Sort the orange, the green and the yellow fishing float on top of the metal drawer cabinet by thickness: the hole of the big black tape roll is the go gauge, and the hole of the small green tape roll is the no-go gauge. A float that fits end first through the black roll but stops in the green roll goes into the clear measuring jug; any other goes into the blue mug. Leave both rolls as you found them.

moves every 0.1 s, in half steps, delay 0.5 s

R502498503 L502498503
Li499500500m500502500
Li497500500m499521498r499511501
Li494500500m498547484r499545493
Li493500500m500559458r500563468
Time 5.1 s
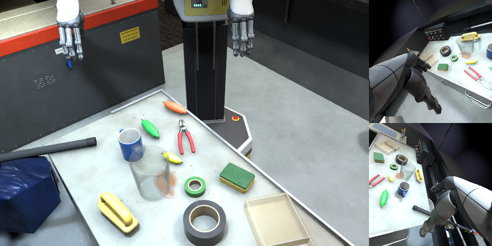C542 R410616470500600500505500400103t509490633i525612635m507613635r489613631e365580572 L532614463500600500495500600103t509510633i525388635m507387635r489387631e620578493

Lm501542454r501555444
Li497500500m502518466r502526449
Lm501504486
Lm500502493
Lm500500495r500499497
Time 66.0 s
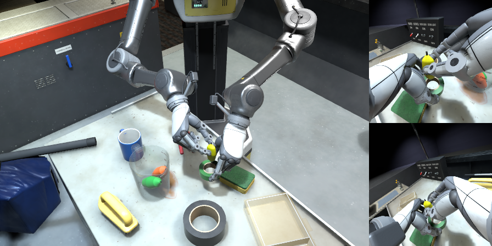C542 R508658393573558463455500411005t516536634i517566635m507548568r489546560e432653504 L509678391453588498497501600040t512489634i517414635m507452567r489454560e588616487

Rt499512496 Lt501486499
Rt499512496 Lt501486499
Rt499512496 Lt501486499
R501498502498500501500t498512496 Lt501486499
R501504502t498512496 Lt501485499
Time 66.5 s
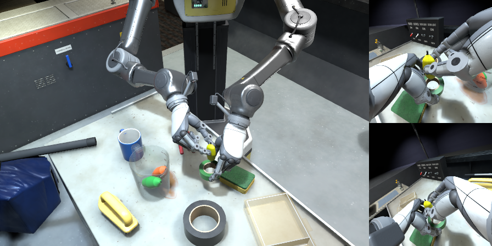C542 R507658393573558463455500411005t516536634i517566635m507548568r489546560e432653504 L509678391453588497497501600040t512489634i517414635m507452567r489454560e588616487

R503514501498500501500t498512496 Lt501485499
R503526501497500502500t498512496 Lt501486499
R503538501498500504500t498512496 Lt501486499
R501548502t498512497i502487496 Lt501486499
R501550502498502501500t498512497 Lt501486499
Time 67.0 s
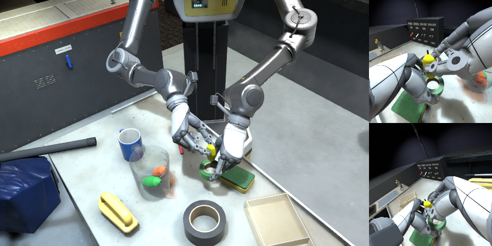C542 R507658393573558463455500411005t516536634i517566635m507548568r489546560e432653504 L509678391453588497497501600040t512489634i517414635m507452567r489454560e588616487

R501540502t498512496e513512509 Lt501486499
R501530502498500501500t498512496i502488496e508506502 L502496503t501485499
R499518503t498512496 Lt501485499
R502510503t498512496 Lt501486499
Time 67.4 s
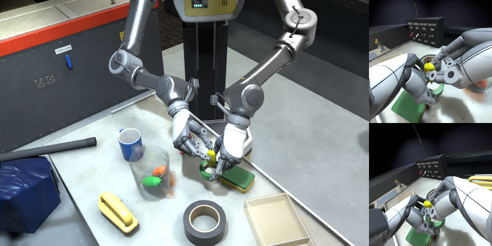C542 R508664392572559462455498411005t516536634i517566635m507548568r489546560e434655506 L509678391453588497497501600040t512489634i517414635m507452567r489454560e588616487

R501500502t498512496 Lt501486499
Rt498512496 Lt501486499
Rt498512496 Lt501486499
Rt498512496 Lt501485499
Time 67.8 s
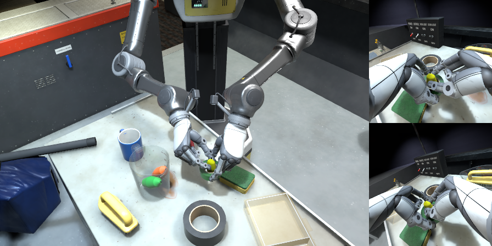C542 R508673392571559462455497411005t516535634i517565635m507548568r489546560e436658508 L510678391453588497497502600040t512489634i517414635m507452567r489454560e588616487

Rt498512496 Lt501485499
Rt498512496 Lt501486499
Rt498512496 Lt501486499
R504498502t498512496 Lt501486499
Rt498512496 Lt501485499
Rt498512496 Lt501485499
Rt498512496 Lt501486499
R499496503t498512496 Lt501486499
R499494503t498512496 Lt501486499
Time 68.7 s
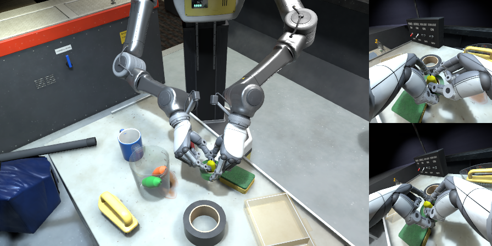C542 R508674392571559461455497411005t516535634i517565635m507548568r489546560e436659509 L510678391453588497497501600040t512489634i517414635m507452567r489454560e588616487

R501492502t498512496 Lt501485499
R501484502t498512496 Lt501485499
R502472503t498512496 Lt501486499
R499456506t498512496 Lt501486499
R493444507t498512496 Lt501486499
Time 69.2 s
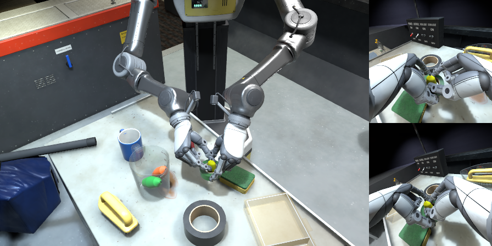C542 R508674392571559461455497411005t516535633i517565635m507548568r489546560e436659508 L510678391453588497497501600040t512489634i517414635m507452567r489454560e588616487

R479440516500504500500t498512496 Lt501485499
R460442526500506500500t498512496e461484502 Lt501485499
R437454538500510500500t498512496e444492520 Lt501486499
R417468551500512500500t498512496 Lt501486499
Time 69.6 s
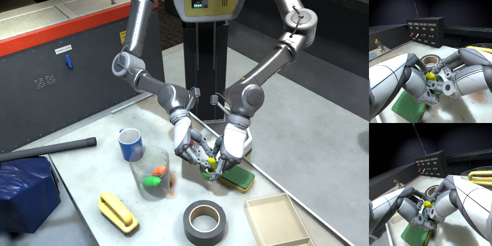C542 R508670392571559461455497411005t516535633i517565635m507548568r489546560e436658508 L510678391453588498497501600040t512489634i517414635m507452567r489454560e588616487

R403482560500514500500t498512496 Lt501486499
R395488563500514500500t498512496e427510561 Lt501485499
R392492565500516500500t497512497e426506567 Lt501485499
R392494565500516500500t497512497e428502570 Lt501486499
